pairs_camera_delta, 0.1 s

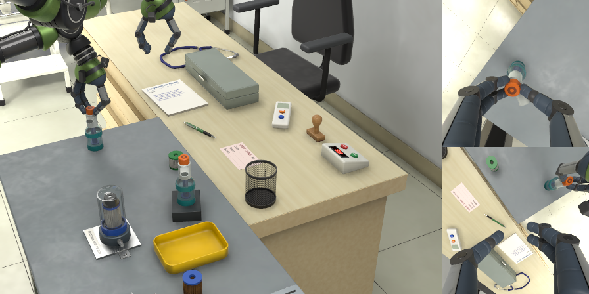R -173 -274 1765, -5 85 53, -100 -6 0, 37, tips 0 -28 145, 12 27 147, -12 27 146. L -356 -104 1774, -8 83 55, 88 31 -35, 14, tips 0 14 142, 12 -17 145, -12 -17 145. Camera 976, -1 -85 -53

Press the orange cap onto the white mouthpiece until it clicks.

R: position x=+1 y=+0 z=+2 rotation rx=-0.1 ry=+0.0 rz=+0.0 grip=+1 thumb thumb_x=+0 thumb_y=+0 thumb_z=+0 index index_x=+0 index_y=-1 index_z=+0 middle middle_x=+0 middle_y=+0 middle_z=+0 | L: position x=-1 y=-5 z=-2 rotation rx=-0.7 ry=+0.2 rz=-0.3 grip=-14 thumb thumb_x=+0 thumb_y=-29 thumb_z=-17 index index_x=+0 index_y=+29 index_z=-13 middle middle_x=+0 middle_y=+29 middle_z=-13
